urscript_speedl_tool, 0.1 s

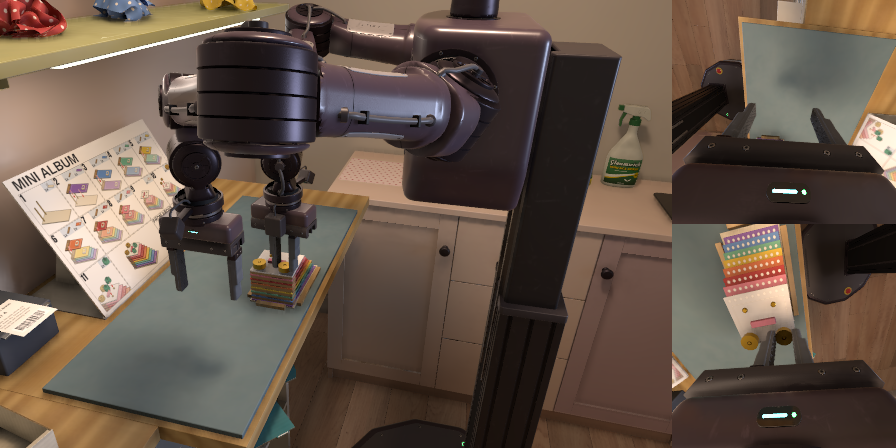R -87 508 831, 0 100 0, 94 0 -35, 23. L -188 448 659, 0 100 0, -97 0 25, 80. Base. Camera 615, 1 46 89, 100 -2 0

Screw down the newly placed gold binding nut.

speedl(in_tool([-0.008, 0.003, 0.000, 0.00, -0.01, 2.09]), a=5) # right
rq_move(210) # right
speedl(in_tool([0.000, 0.000, 0.000, 0.00, 0.00, 0.00]), a=5) # left
rq_move(70) # left
set_base([0.000, 0.000, 0.00])
